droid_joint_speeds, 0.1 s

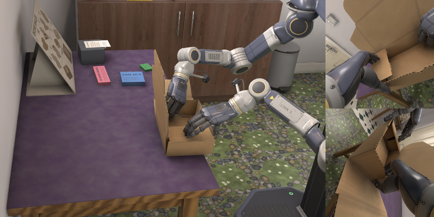R joints 32 46 -55 76 63 -64 -76, 604 -98 22, 48 0 -88, 6 100 3, 4, tips 15 35 124, 22 55 127, 5 53 124, -13 51 121, -27 51 109. L joints 45 54 -88 109 10 -73 66, 539 111 75, 29 -7 -95, -96 -5 -29, 96, tips 15 8 124, 21 -102 125, 3 -104 125, -12 -102 121, -28 -101 104. Torso joints 498. Base. Camera 968 1250 876, -21 -83 -51, -98 21 7

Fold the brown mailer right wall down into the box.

[-0.16, 0.29, 0.14, -0.35, 0.41, -0.44, 0.08, 0.67, 0.000, -0.076, 0.000, -0.002, 0.113, -0.019, 0.000, 0.073, 0.000, -0.011, 0.123, 0.010, -0.002, 0.074, 0.000, -0.01, -0.01, 0.00, -0.01, -0.01, 0.01, 0.01, 0.16, 0.000, 0.000, 0.000, 0.000, 0.000, 0.000, 0.000, 0.000, 0.000, 0.000, 0.000, 0.000, 0.000, 0.000, 0.000, 0.001, 0.000, 0.000, 0.00]
